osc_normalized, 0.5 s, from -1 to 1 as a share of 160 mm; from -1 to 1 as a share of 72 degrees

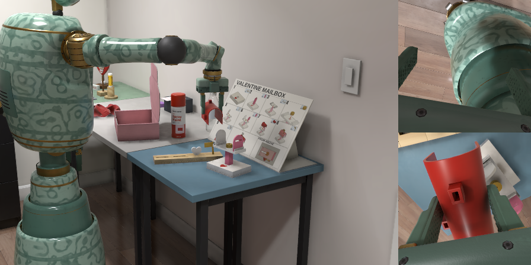R 489 -361 999, 0 0 -100, 93 -37 0, 53. L 140 158 703, 0 0 -100, 0 -100 0, 110. Base. Camera -628 -1951 1484, 53 80 -28, 83 -55 0

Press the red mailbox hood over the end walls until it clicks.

[0.183, -0.365, -0.105, 0.002, -0.001, 0.345, 0.21, 0.000, 0.000, 0.000, 0.000, 0.000, 0.000, -1.00, 0.000, 0.000, 0.000]
